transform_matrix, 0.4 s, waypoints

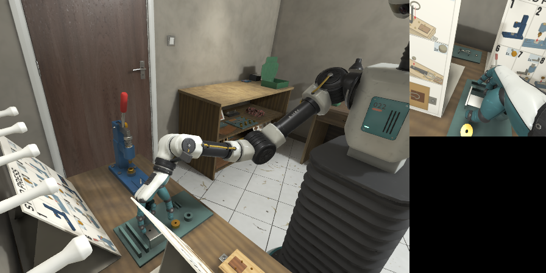R 662 -273 75, 0 42 -91, 100 4 2, 46, tips 15 5 124, 15 88 126, 6 43 74, -10 40 66, -21 39 59. Base. Camera 845 147 559, -56 -71 -42, -80 60 7
matrix: -0.042 0.999 -0.002 0.662 0.907 0.039 0.419 -0.273 0.418 0.016 -0.908 0.075; gripper: 0.046; thumb: 0.015 0.005 0.124; index: 0.015 0.088 0.126; middle: 0.006 0.043 0.074; ring: -0.010 0.040 0.066; little: -0.021 0.039 0.059
base: 0.000 0.000 0.000

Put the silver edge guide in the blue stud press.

matrix: -0.102 0.994 -0.043 0.668 0.906 0.111 0.409 -0.254 0.412 0.003 -0.911 0.070; index: 0.015 0.089 0.126; little: -0.021 0.039 0.060
